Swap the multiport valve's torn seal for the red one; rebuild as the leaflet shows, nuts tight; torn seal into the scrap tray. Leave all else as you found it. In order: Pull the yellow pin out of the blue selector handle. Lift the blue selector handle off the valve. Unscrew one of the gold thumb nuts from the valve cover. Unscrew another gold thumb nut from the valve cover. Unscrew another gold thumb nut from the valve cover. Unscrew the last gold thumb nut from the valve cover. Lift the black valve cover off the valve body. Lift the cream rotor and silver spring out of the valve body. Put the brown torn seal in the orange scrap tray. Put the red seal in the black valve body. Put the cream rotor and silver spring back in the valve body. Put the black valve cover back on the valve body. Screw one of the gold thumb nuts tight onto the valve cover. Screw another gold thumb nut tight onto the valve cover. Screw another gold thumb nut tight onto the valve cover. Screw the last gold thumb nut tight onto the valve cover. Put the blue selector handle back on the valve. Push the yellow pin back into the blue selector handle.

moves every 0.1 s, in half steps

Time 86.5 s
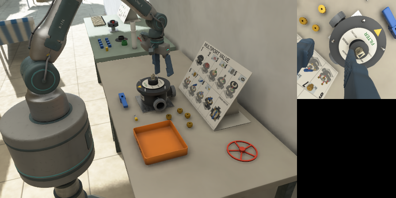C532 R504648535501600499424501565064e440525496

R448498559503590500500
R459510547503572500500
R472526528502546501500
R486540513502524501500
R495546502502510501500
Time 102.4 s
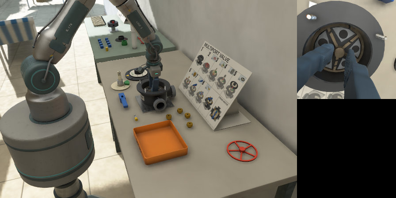C532 R496673543494598519475480595028e450534501

R499514494
R499506494
hold
hold
R499500496500500500497
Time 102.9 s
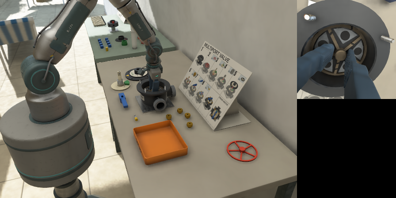C532 R496675543495598520475480595027e451535501

hold
hold
hold
hold
R499500496500500500491
hold
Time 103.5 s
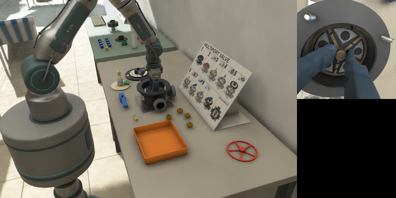C532 R496675543495598520475480595022e452535501

hold
hold
R498500498500500500493
R498500498500500500504
hold
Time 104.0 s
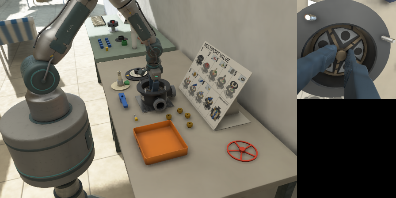C532 R496675542494598520475479595022e452535501

hold
hold
hold
R499484496
R499466496
R498442498
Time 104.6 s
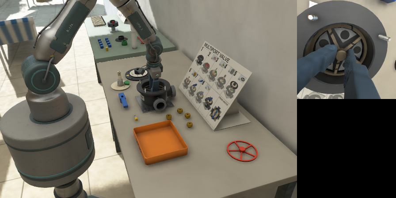C532 R496673542494598520475479595022e450534500

R499428496
R498418488
R500424476
R499452443
R501486415
